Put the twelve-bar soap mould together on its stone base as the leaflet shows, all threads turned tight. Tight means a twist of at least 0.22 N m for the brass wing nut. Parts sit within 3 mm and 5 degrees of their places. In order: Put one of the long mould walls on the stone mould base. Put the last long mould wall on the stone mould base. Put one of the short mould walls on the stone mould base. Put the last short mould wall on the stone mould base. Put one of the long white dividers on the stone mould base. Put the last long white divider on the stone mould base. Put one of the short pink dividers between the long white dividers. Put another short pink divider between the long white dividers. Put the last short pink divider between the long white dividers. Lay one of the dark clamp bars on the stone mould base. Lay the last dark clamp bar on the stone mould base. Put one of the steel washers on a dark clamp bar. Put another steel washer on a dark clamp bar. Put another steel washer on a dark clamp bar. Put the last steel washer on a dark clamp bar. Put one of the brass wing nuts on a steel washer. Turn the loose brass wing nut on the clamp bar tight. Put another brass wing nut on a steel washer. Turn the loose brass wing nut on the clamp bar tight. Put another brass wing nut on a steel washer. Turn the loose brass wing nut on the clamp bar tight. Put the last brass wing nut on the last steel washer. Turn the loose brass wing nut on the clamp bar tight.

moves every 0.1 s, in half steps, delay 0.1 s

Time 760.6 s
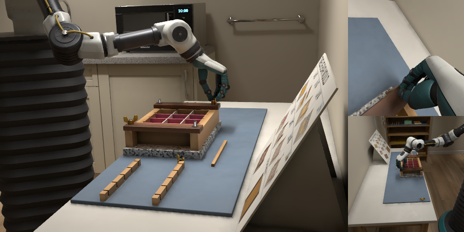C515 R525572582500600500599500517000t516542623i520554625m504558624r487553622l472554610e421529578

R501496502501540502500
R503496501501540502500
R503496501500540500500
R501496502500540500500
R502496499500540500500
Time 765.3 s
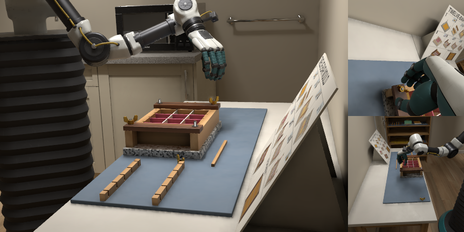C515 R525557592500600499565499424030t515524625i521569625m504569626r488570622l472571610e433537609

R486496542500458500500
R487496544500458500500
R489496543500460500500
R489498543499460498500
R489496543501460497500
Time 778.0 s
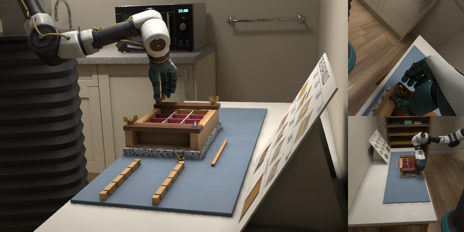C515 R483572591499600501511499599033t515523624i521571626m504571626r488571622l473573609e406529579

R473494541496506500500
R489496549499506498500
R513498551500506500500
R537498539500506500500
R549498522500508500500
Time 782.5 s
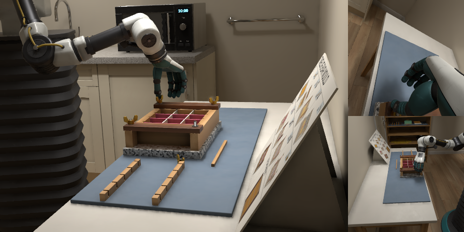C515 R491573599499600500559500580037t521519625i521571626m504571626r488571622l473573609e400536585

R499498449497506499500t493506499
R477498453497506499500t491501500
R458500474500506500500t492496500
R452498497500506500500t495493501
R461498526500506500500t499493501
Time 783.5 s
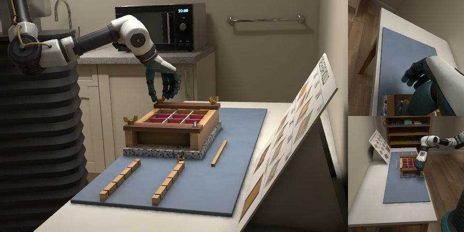C515 R485573597500600500567500574040t512516625i521571626m504571626r488571622l473573609e392535579

Rt506507500
Rt505509499
Rt504509499
Rt504510499
R496494495
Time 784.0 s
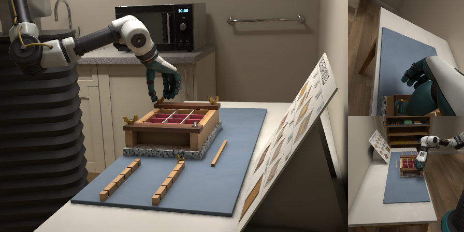C515 R485573597500600500567500574037t515519625i521571626m504571626r488571622l473573609e392535580

R490494485t502505499i500495500m500495500r500495500l500495500
R485494478t500512498i500494499m500496499r500494500l500494500
R484494476t500524493i500487497m500492498r500496500l500496500
R490494485t502535486i500481494m500490496l500499500
Rt498493502i500503501m500501501
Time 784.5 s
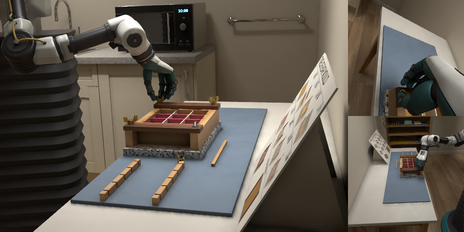C515 R482573592500600500567501574002t517542620i521557623m504562623r488566622l473568609e389531573

Rm500504502
R501496504t497482505i500510503m500505502
Rt499493502i500503501
Rt500499500m499500500
Ri500499500
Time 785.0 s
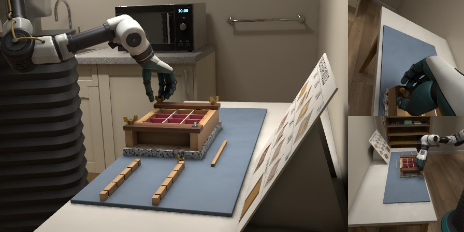C515 R482572593500600500567500574026t514526625i521567626m504566625r488566622l473568609e389531573

R500500500t501502500
hold
Rm501500500
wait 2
R499496503500506500500t500506500i500493500m500495500r500495500l500495500
R501496502500512500500
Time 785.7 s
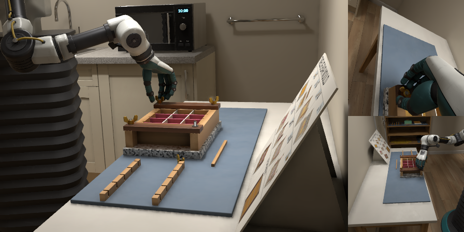C515 R482573592500600500568500574022t515528625i521566626m504566625r488566622l472568609e389531573

Rt500506500i500493500m500495500r500495500l500495500
R501496502500506500500t500506500i500493500m500499500r500495500l500495500
R501496504500516500500t500505500i500493500r500495500l500495500
R501498504500530500500t500506499i500493499r500494500l500495500
R501498504500538500500t500506500r500494500l500495500
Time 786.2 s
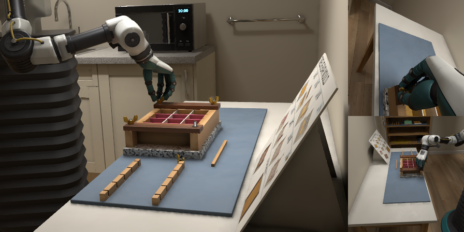C515 R483573593500600500576500565005t515538625i521554626m504562626r488557622l472559609e386533574

R501498504500538500500t500509497i500494498m500497499r500498499l500495500
R501498504498540501500t503524489i499487494m500493497r501494497
R501500504498540501500t505537479i498480490m500489495r501492496
R503498503500540500500t506539477i498478489
R503498503500540500500l500499500
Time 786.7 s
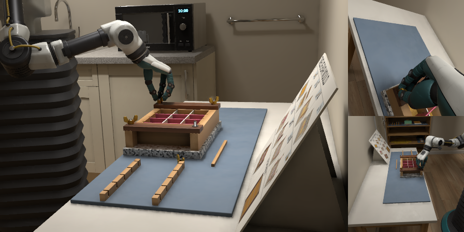C515 R483573593500600500593500536000t515541624i522552626m504559624r487556622l472553609e383538580

R503498503500540500500i497477489
R503498503498540501500i498477488
R503498503498540501500
R503498503500540500500
R503498503500538500500
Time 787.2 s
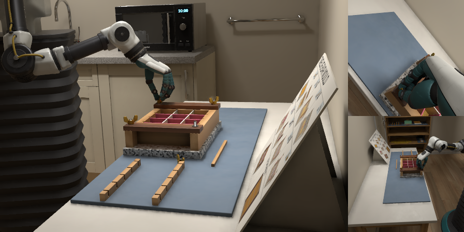C515 R484573593500600500600500503000t515540624i521552626m504558624r487556622l472552609e383544591

R503498501500538500500
R504498500498540501500
R504498500498542501500
R504498500501542502500
R504498500500540500500i499479489m501492497r502491496
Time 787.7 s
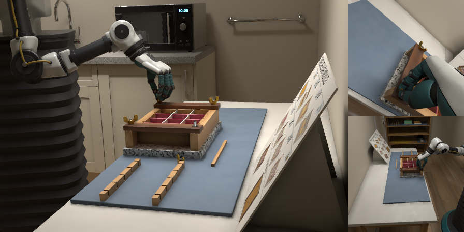C515 R485573593500600500595500469000t514540624i520551625m504558624r487557622l472552609e386548604

R504498499500540500500
R504498499500540500500
R504498499500540500500
R504498499500542500500
R504498499501542502500i499481491
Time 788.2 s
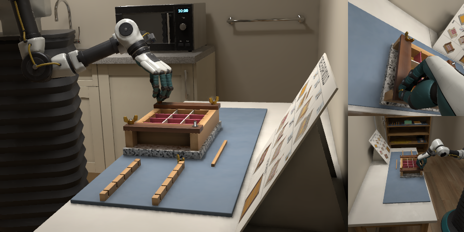C515 R486573593500600500580500440000t514539624i520550625m504558624r488558623l472552609e390549614

R503498497501542502500
R503498497500542500500t509540477i499483492m500493498r501488495
R503498497500538500500
R503498497500526500500
hold
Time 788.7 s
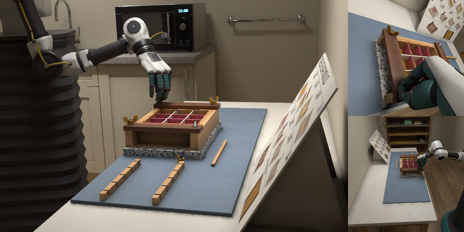C515 R487572592500600500556500417000t512538624i520548624m504558624r488561623l472552609e396548620

Rt511541476i499486493r501486494
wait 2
Rt506523491i500493497m500497499r501493497
Rt500501500i501500500m500500501r501500500
Rt500498500i500502500m500502500r500502500l500502500
Rt500497499i500505500m500505500r500504500l500505500
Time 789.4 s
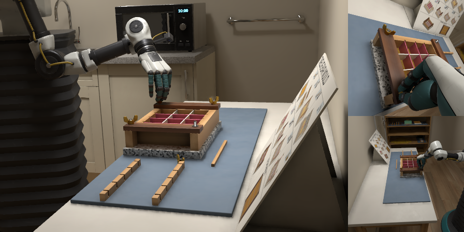C515 R487572592500600500554500416003t511535625i521548624m504558624r488562623l472552609e397548620

Rt501493499i500516501m500511500r500505499l500510500
R499498503t503494499i500514501m500508501
Rt503496500i500510501m500502501r500501499l501508500
Rt502500500m500497500r500499500l500506500
Rm500497500l500504500
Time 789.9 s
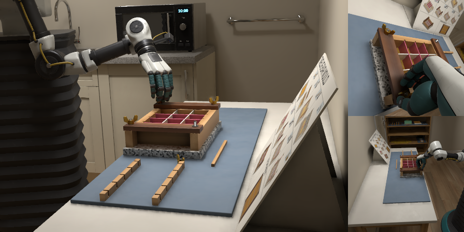C515 R487573592500600500554500416022t514528624i521563625m504566625r488566622l473565609e397548620

Rr500499500
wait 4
R499496503
hold
hold
R499478503
R499460503
R499452503
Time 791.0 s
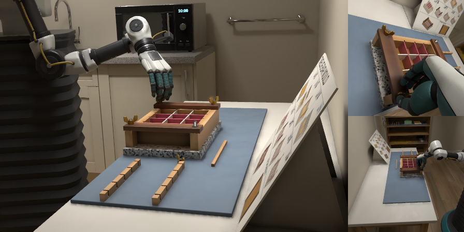C515 R487569592500600501554500416020t515529624i521564625m504564625r488565622l472567609e398547620

R499458503
R500474500
R498488501
hold
hold
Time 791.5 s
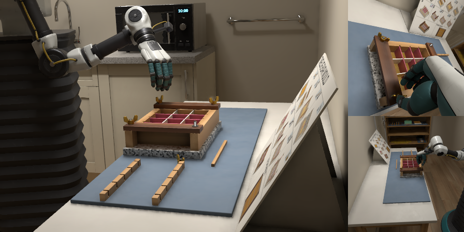C515 R487564592500600500554500416020t515529624i521564625m504564625r488565622l472567609e400547620

hold
B503498497
B511490489
B522480478
B531472469
B536467463
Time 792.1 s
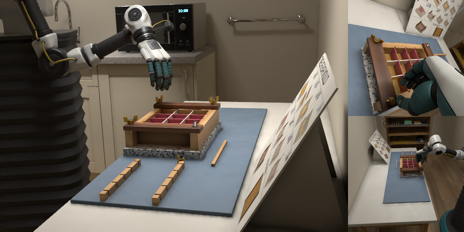C515 R489563582501600500550500413020t515529624i521564625m504564625r488565622l472567609e406547610

B537466462
B534469465
B526476473
B516486483
hold
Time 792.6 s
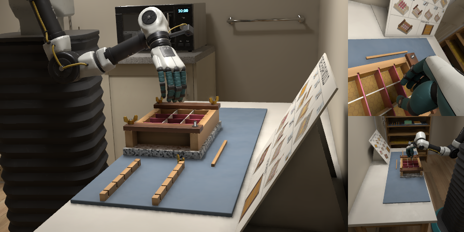C515 R497565550500600501539501408020t515529624i521564625m504564625r488565622l472567609e415547593

hold
hold
hold
hold
hold
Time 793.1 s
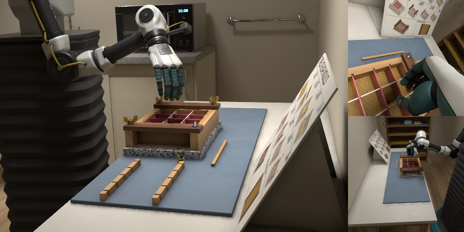C515 R496564551500600500538500408020t515529624i521564625m504564625r488565622l472567609e415547593

hold
hold
hold
hold
hold
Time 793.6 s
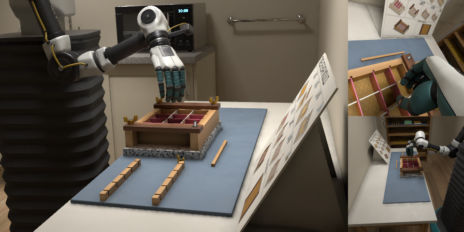C515 R496564551500600500538500408020t515529624i521564625m504564625r488565622l472567609e415547593

R500498489500490500500t500495500i500506500m500505500r500505500l500505500
R500500478500480500500
R502502467497470499500
R500502461497464499500
R501500459497462499500
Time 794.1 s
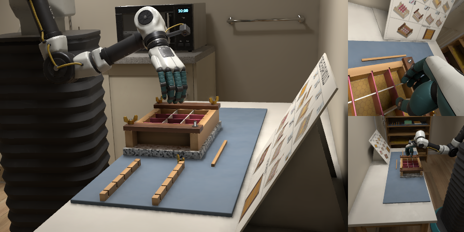C515 R497565545500600500552500414030t514524624i521569625m504569625r488570622l472572609e411546584

R501500459499462498500
R502502461499462498500
R502502461499462498500
R502502461499462498500
R501502459499462498500
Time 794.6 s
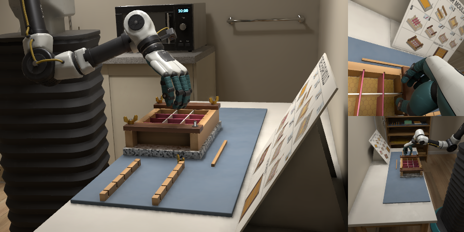C515 R497566535501600499577499436030t514524624i521570625m504569625r488570622l472572609e402541565

R501502459499462498500
R501500459499462496500
R501500459499462496500
R502502461499462498500
R504502460499462498500
